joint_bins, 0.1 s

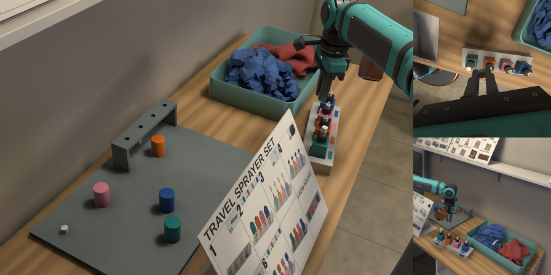R joints 42 -6 104 1 83 94, 457 -350 205, 0 1 -100, 69 -72 -1, 14. Base. Camera 78 595 824, 48 -61 -63, -75 -65 5

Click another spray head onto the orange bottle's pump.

131 129 130 128 125 125 21 128 128 128
